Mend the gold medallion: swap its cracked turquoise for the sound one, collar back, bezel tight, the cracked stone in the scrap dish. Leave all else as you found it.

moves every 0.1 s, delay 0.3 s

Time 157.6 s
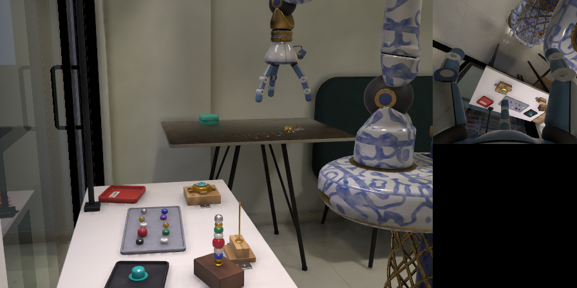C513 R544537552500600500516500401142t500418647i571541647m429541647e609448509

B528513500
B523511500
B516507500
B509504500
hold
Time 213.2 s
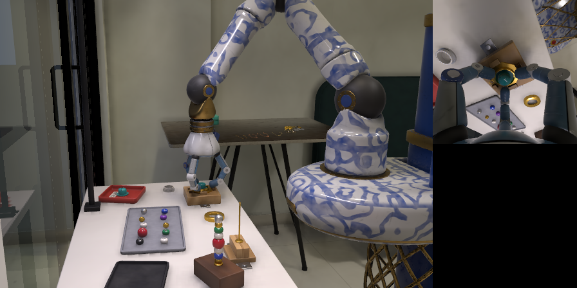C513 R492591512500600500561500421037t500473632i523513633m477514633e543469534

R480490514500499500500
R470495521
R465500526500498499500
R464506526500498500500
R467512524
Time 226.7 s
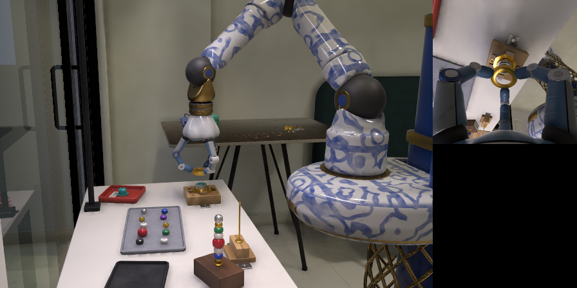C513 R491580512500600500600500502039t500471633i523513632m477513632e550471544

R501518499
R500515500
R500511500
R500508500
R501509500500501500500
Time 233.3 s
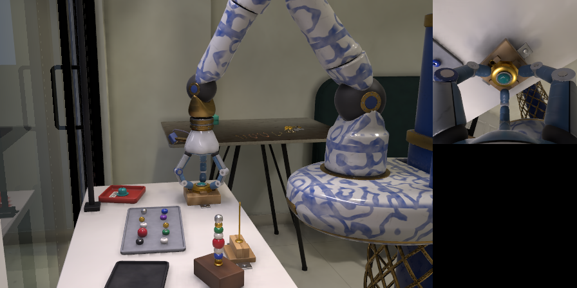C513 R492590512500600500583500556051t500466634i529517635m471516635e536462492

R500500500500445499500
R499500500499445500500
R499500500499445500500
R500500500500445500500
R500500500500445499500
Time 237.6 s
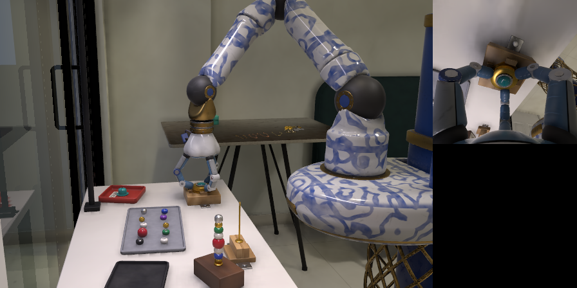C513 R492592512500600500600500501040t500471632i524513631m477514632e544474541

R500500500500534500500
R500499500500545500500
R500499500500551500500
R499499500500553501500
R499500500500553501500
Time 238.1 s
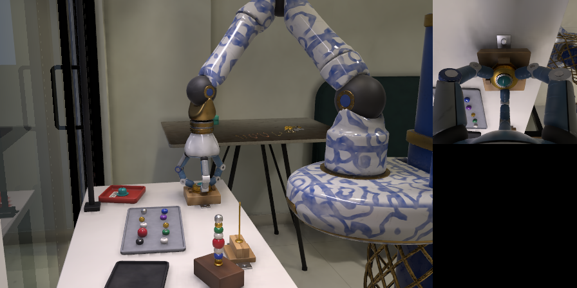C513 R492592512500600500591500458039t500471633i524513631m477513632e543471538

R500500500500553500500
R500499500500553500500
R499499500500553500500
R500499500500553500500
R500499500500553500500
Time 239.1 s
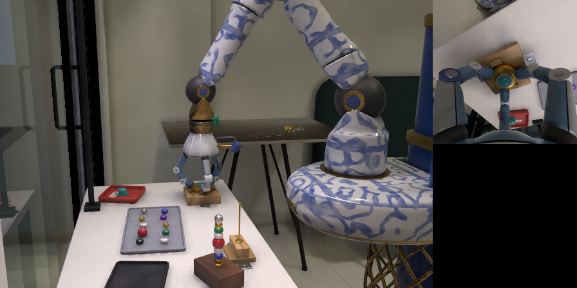C513 R491592512500600500424500435039t500471633i524513631m477513632e539463518

R500500501501553500500
R500499500501552500500
R501499500500552501500
R501500500500553501500
R501500500500553500500
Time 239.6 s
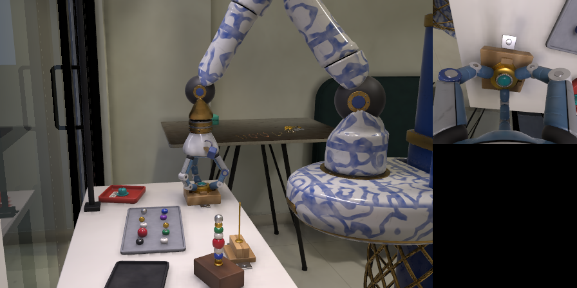C513 R491592512500600500404500529039t500470633i523513632m477513632e538462510

R501500500500553500500
R501500500500553500500
R500500499500552500500e498501488
R500500499500553500500
R501499499500553500500
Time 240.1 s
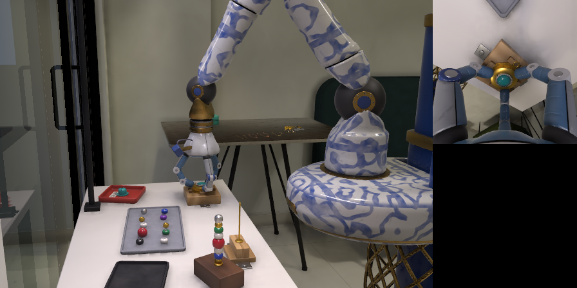C513 R491592512500600500472500596039t500470633i523513632m477513632e536462502

R500499499500552500500
R500500499500553500500t500515492m517487488
R500500499500553500500
R500500499500553500500
R500500499500553500500
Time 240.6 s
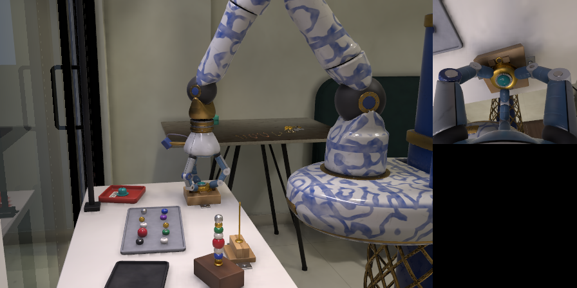C513 R492592512500600500565501576039t500471633i523513632m477513632e535462495

R499499499500548500500
R499499500500539500500
R499500500500530500500e498502493
R499500500500523500500
R499500500500515500500
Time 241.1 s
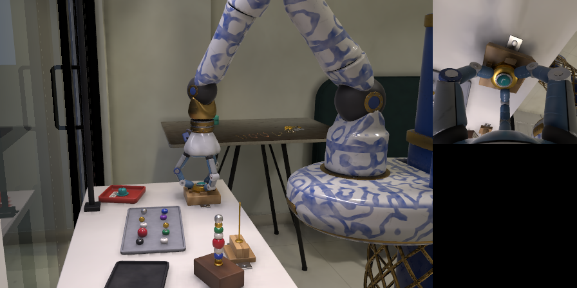C513 R492592512500600500600500492039t500471633i525511632m478514632e534464485

R500500501500507500500i479492488m514485488
R500501502
hold
Ri477494487m512485489
R500501502500500499500t500508496i488496495m507493495
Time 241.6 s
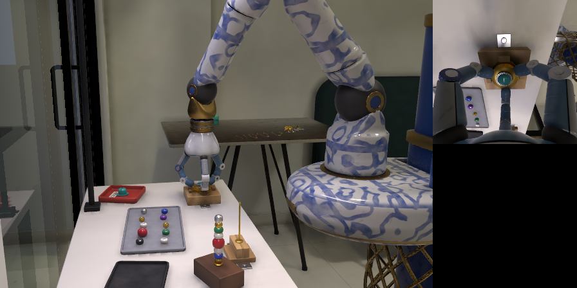C513 R492591511499600500593501464039t500471633i528509633m479514631e533465482

R500501502500498499500t500499500i499500500m501500500
R500500502500497500500i501500500m499500500
R500500502500496500500t500498500i502501500m499501500
R500499501500497500500t500497500i503501500m499501500
R500496500t500496500i503502500m498501500
R501492500500499500500t500494504i506505506m491504506
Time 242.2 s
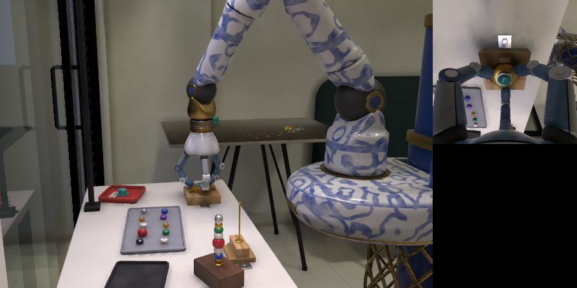C513 R492591512500600500594500467041t500470633i528510633m478514632e533465483

R501487500t500490511i506507510m488506512
R502479500500496500500t500488513i509510513m486507514
R505470499500490500500m490505509
R511464498500485499500i503505504
R517462497500483499500
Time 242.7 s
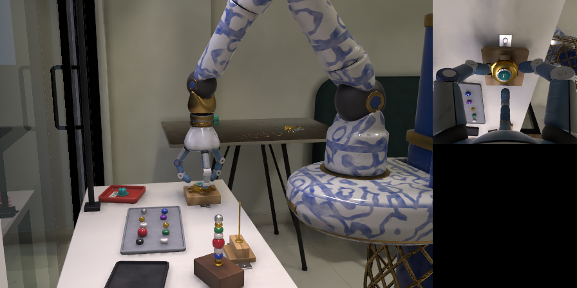C513 R492587512500600500595500470060t500461640i535516640m468519640e536463483

R519467496500484500500
R517478497500486500500
R511488498500490499500
hold
R501499499
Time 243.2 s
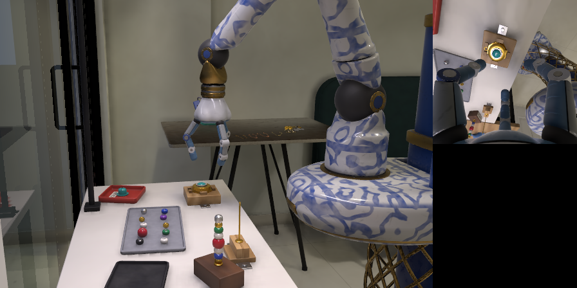C513 R499569510499600500600501497075t500455647i539522646m461523646e554453486

R500500500
hold
hold
hold
hold
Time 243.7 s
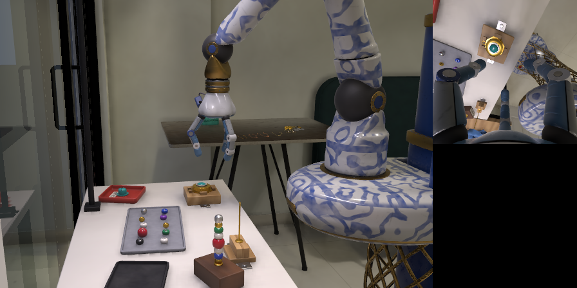C513 R501567510500600500600500503075t500454647i539522646m461523646e559451488

hold
hold
hold
hold
hold
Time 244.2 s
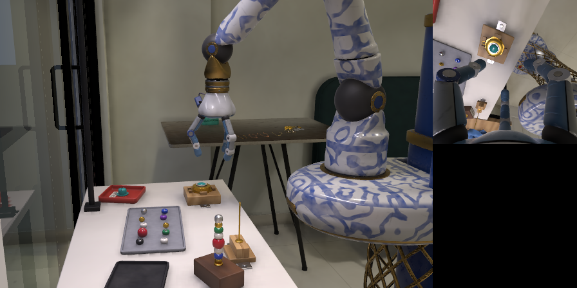C513 R501567510500600500600500503075t500454647i539522646m461523646e559451488

done
